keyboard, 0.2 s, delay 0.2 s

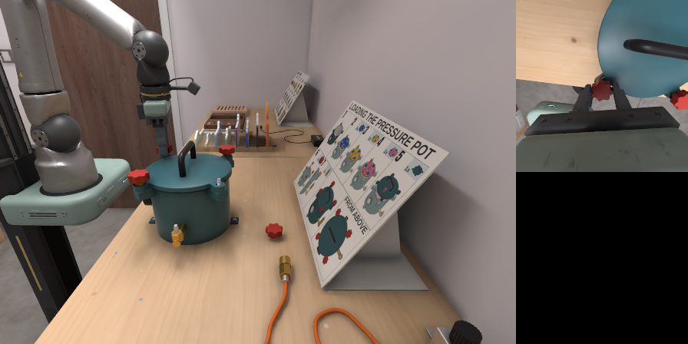R -234 230 641, 0 100 0, 23 0 -97, 38. Base. Camera 396, 0 42 91, 100 -1 0

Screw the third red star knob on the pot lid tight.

> d1 q23 z13
